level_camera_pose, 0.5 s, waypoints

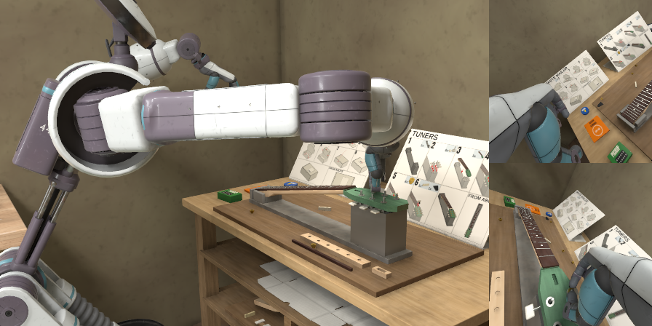R 340 398 1317, -1 100 -1, 24 1 97, 0, tips 24 42 133, 28 72 135, 9 54 90. L -82 215 1881, 1 100 0, -94 1 -35, 42, tips 22 -16 147, 21 -101 148, 9 -55 93. Base. Camera 566, -1 23 97, 100 4 0
R585599579499600499524501597000t500500500i500500500m500500500 L479554720501600500406501465042t500500500i500500500m500500500 B500500500

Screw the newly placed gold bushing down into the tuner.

R585600579500600499575501566000t501506498i500494497m500500492 Lt499499500m500500499
